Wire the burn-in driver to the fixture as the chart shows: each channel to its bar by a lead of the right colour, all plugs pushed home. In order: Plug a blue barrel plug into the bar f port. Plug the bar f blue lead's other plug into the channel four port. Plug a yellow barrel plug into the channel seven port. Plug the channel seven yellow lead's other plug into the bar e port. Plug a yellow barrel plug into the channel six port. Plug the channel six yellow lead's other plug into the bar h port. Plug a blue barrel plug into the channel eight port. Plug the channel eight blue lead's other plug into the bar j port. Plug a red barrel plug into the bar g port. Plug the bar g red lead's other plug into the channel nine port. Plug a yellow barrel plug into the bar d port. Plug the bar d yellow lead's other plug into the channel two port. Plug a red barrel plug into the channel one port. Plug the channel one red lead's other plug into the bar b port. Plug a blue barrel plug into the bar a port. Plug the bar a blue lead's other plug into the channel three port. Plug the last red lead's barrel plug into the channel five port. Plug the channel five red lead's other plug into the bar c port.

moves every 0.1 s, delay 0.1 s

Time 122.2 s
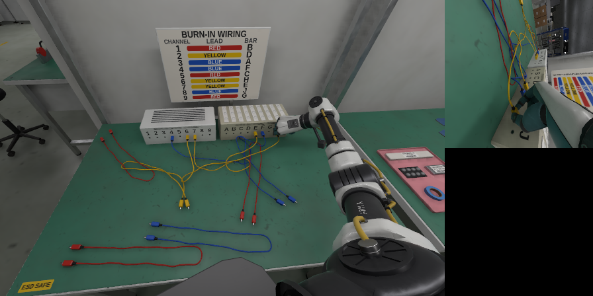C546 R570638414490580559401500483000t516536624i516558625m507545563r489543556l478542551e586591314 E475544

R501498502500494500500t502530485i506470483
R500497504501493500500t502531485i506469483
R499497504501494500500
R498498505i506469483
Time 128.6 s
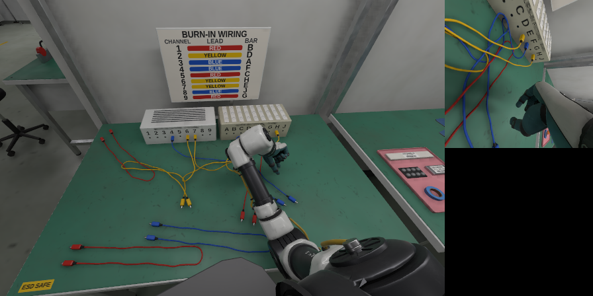C546 R558634359548583471540509591012t515527625i516566625m506543574r490540566l479539560e548627285 E475544

R497500493506510490500
R498499497503504494500
hold
hold
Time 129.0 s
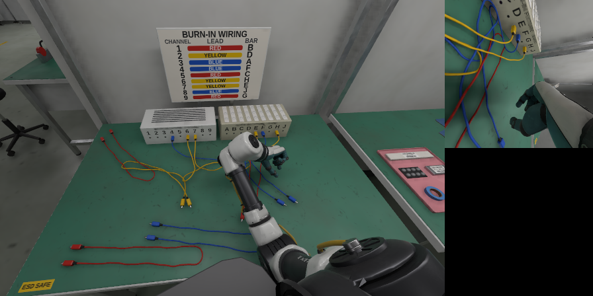C546 R558634358553580471549500587012t515527625i516566625m506543574r490540566l479539560e543628283 E475544

R500499499
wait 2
R500499500
hold
R500499500
hold
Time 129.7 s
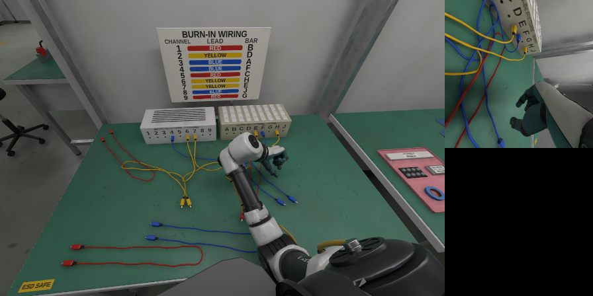C546 R558635358553580471548500588012t515527625i516566625m506543574r490540566l479539560e544628283 E475544

hold
B500503497
B499514486
R498498499 B497529472
B496541460
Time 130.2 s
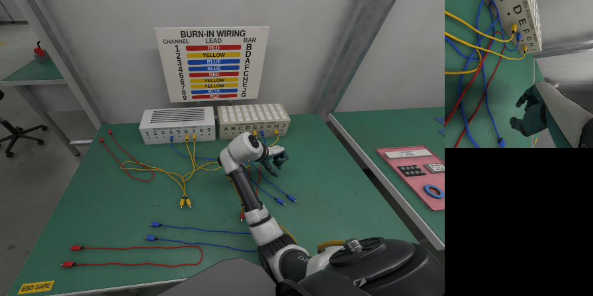C546 R557635357553580470548500587012t515527625i516566625m506543574r490540566l479539560e540628280 E475544

B497547454
B497545456
B497535466
B498521480
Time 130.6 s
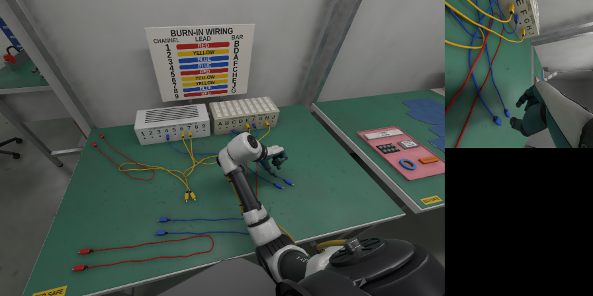C546 R558634358553580471548499588012t515527625i516566625m506543574r490540566l479539560e544628283 E475544

hold
hold
hold
hold
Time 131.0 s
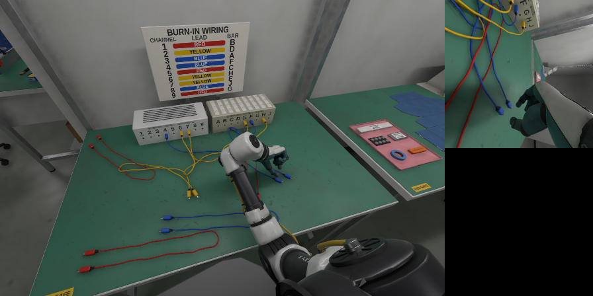C546 R559635358553580471548500588012t515527625i516566625m506543574r490540566l479539560e544628283 E475544

hold
hold
hold
hold
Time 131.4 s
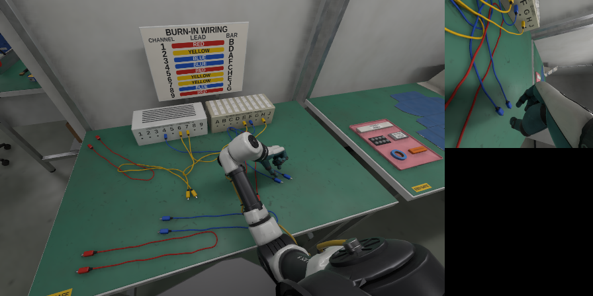C546 R558634358553580471548500588012t515527625i516566625m506543574r490540566l479539560e544628283 E475544

hold
hold
hold
hold
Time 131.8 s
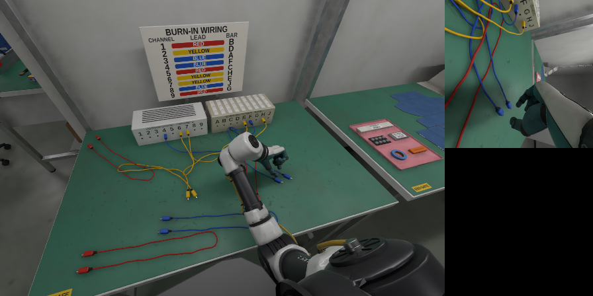C546 R558635358553580471548500588012t515527625i516566625m506543574r490540566l479539560e544628283 E475544

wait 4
R502505498t500499500i499501500
R503512496500499500500
R505519495500498500500
R504520496i500501500
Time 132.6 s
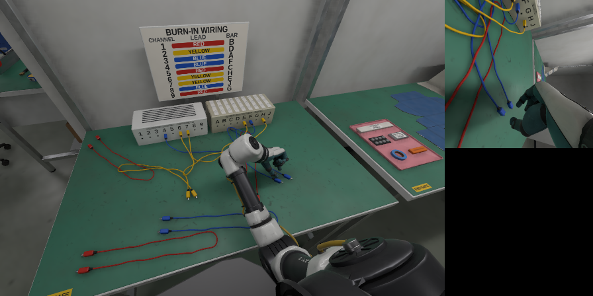C546 R559638357553580471548500588013t515527624i515566625m506543574r490540566l479539560e546629280 E475544

R503519497
R501516498
R500512498
R500508499
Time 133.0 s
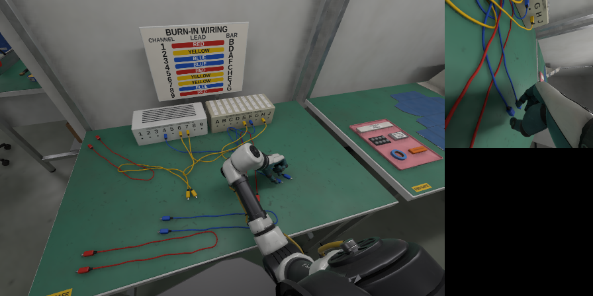C546 R560646357553580472547500588014t515527624i515567625m506543574r490540566l479539560e547630277 E475544

hold
R500500499
R499498499500499500500
Rt500503500i500499500
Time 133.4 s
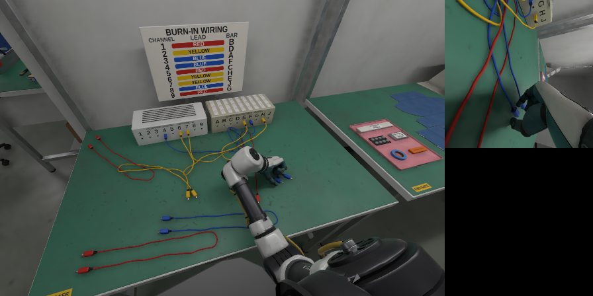C546 R560648357553580472547500588014t515526624i515567625m506543574r490540566l479539560e547630277 E475544

Rt501508499i501494499m500500499r500500498l500501499
R500499499t501513497i501489497m500500497r500500497l501500497
Rt500501500i500499500m500501500r501500500l501500500
Rt500503499i500498500m500501500r501500500l501500500
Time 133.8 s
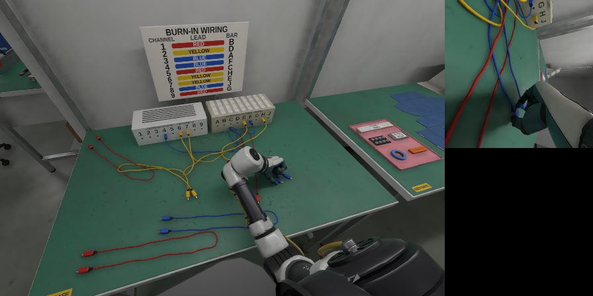C546 R560648357554580472546500589002t516535623i516560624m506543572r490540564l479539558e547630276 E475544

Rt501506498i501494498m500500497r500500497l500501498
Rt501510497i501490497m500500497r500500497l500500497
R499498499t501510497i501491497m500500497r499500497l500500497
Rm500500497r500500497l500500498
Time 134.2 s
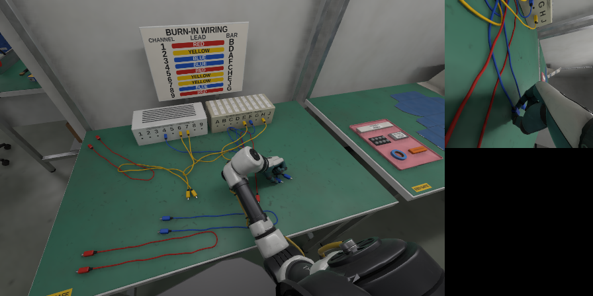C546 R561648357554580472546500589001t516536623i516560624m506544570r490540562l479539556e547630276 E475544

Rm500500497l501501498
Rm500500497r500500497l500501498
Ri501491497m500500497r500501497l500501498
Rm500500497l500500498
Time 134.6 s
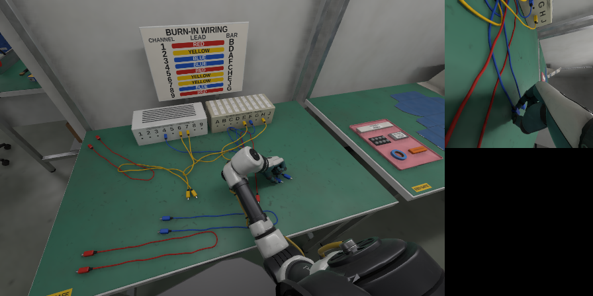C546 R560648357554580472546500589001t516536623i516560624m506544566r490540559l479540553e547630276 E475544

hold
Rm500501498r499501499l500501499
R499497499501500500500t501512496i502488496
R500492499503501500500t501519493i503482493r500501499
R499484499505502500500t502520492i504481493r500501499
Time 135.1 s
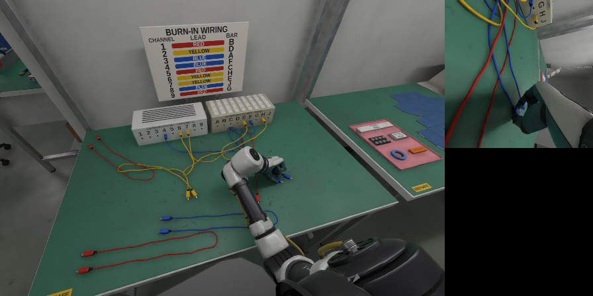C546 R560647357554580473546499589001t516536623i516559624m507545563r490542557l478541551e547630276 E475544

R498472499507501501500t502520492i504480492
R493464501507497503500t502520492r500501499
R484461506504489506500t503520492i500479491
R474463512500481509500t505520492
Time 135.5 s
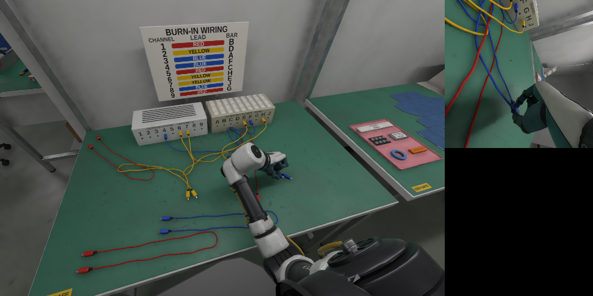C546 R559637357552583480545493589000t513538623i521559624m507545563r490543556l478542551e546630278 E475544

R467471517496474510500
R463479520494470509500
R462487521494469507500
R461490521495469506500
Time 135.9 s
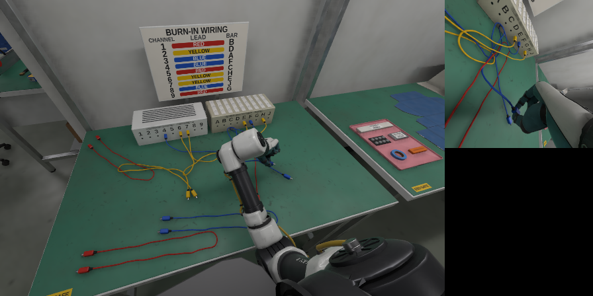C546 R546627365546589493512502599000t515537623i516559624m507545563r490543556l478542551e540628284 E475544

R461492520495468505500
R460493520496467504500
R461495519498468503500
R461497519499468502500
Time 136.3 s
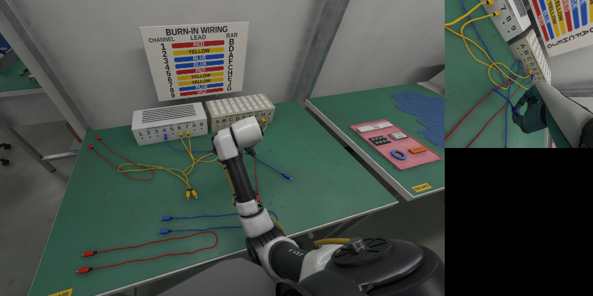C546 R530625374541591506468508594000t515537623i516559624m507545563r490543556l478542551e534625290 E475544

R461498518500468501500
R460498519500468501500
R460498518501468501500
R460499518503467501500
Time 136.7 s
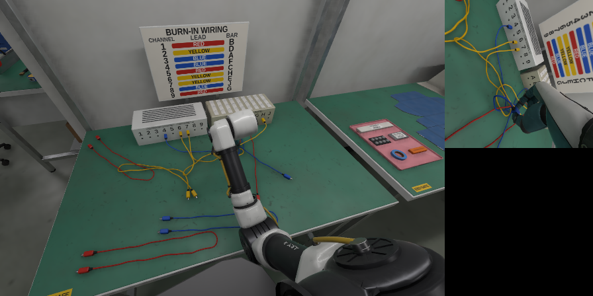C546 R513624383533591523428509568000t515537623i516559624m507545563r490543556l478542551e530622295 E475544

R461500518504468501500
R462501518505468501500
R463502519506468501500t505521491i503480491
R464503519507468502500
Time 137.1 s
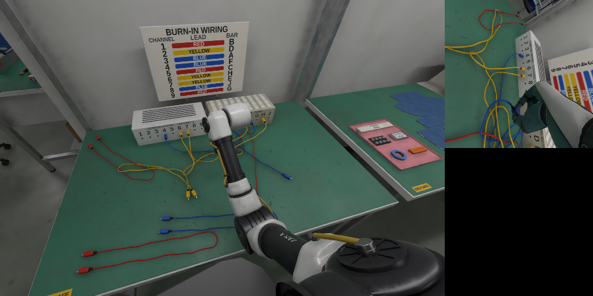C546 R499625390520590539407505536000t515537623i516559624m507545563r490543556l478542551e528618301 E475544

R465505521508469502500
R466508522509470502500
R468513524510472503500
R473517525509475503500
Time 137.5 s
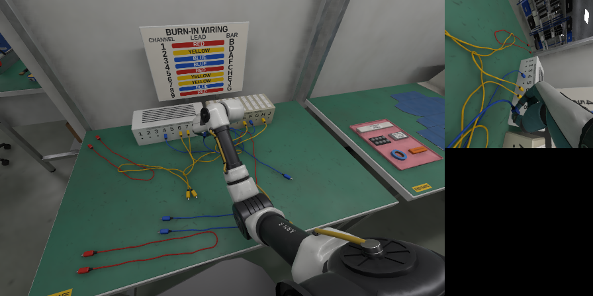C546 R484627399499585553400502495000t516537623i516559624m507545563r490543556l478542551e527612308 E475544

R481520523507482503500
R488520519505489502500
R494518512503495501500
R498512507501498500500
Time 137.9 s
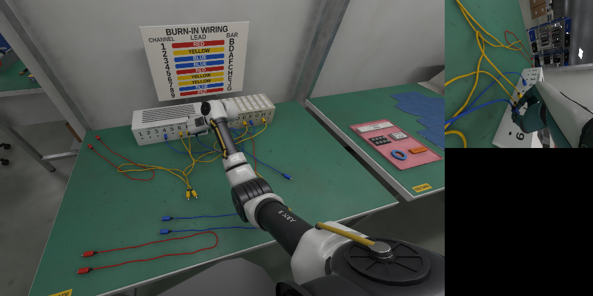C546 R476635408484580558404500473000t517537623i516559624m507545563r490543556l478542551e526606314 E475544

R500506503
hold
hold
hold
